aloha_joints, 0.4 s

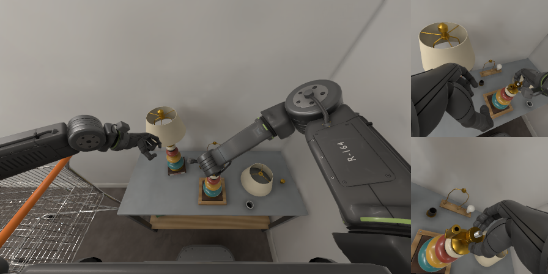R joints 99 9 -131 112 -128 76 -40, 454 -40 312, 0 0 -100, 92 -39 0, 26, tips 10 19 104, 20 58 105, 6 58 105, -8 33 54, -18 33 48. L joints 92 78 -98 131 87 -45 71, 411 163 472, -25 -64 -72, -95 3 31, 23, tips 13 -15 91, 14 -64 91, 5 -37 63, -8 -33 55, -18 -33 50. Torso joints 933. Base. Head 0 48. Camera 133 2 861, 67 0 -74, 0 -100 0
[1.598, 1.355, -1.711, 2.294, 1.516, -0.779, 1.245, 0.29, 0.013, -0.015, 0.091, 0.014, -0.064, 0.091, 0.005, -0.037, 0.063, -0.008, -0.033, 0.055, -0.018, -0.033, 0.050, 1.722, 0.159, -2.291, 1.955, -2.235, 1.319, -0.697, 0.32, 0.010, 0.019, 0.104, 0.020, 0.058, 0.105, 0.006, 0.058, 0.105, -0.008, 0.033, 0.054, -0.018, 0.033, 0.048, 0.933, 0.000, 0.000, 0.000, 0.001, 0.836]

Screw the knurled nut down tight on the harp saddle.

[1.608, 1.356, -1.703, 2.296, 1.529, -0.791, 1.245, 0.30, 0.013, -0.015, 0.091, 0.014, -0.064, 0.091, 0.005, -0.037, 0.063, -0.008, -0.033, 0.055, -0.018, -0.033, 0.049, 1.728, 0.452, -2.317, 2.064, -2.644, 0.821, -1.401, 0.35, 0.010, 0.018, 0.104, 0.020, 0.059, 0.105, 0.006, 0.059, 0.105, -0.008, 0.034, 0.054, -0.018, 0.033, 0.049, 0.928, 0.000, 0.000, 0.000, 0.001, 0.836]
